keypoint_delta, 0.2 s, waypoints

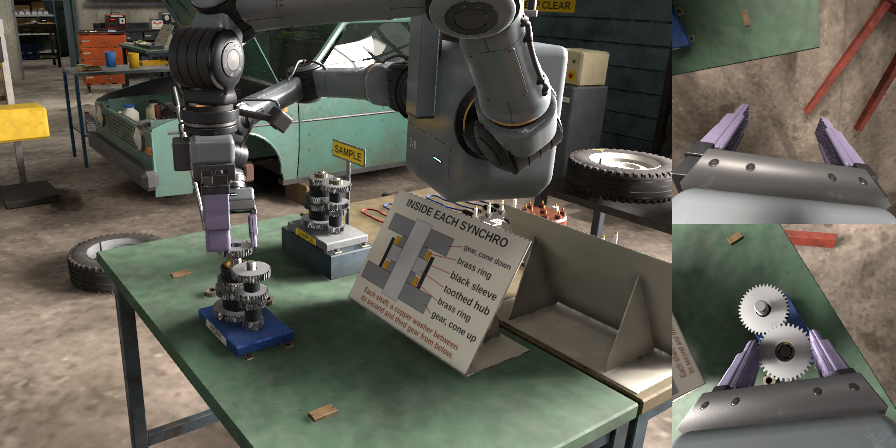R -215 534 1337, 11 87 -49, -97 0 -23, 70. L -149 286 775, 0 100 0, 22 0 -97, 94. Base. Camera 732, 0 34 94, 100 -1 0

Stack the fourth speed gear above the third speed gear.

R500515501490500497509500501 L500500500 B500500500
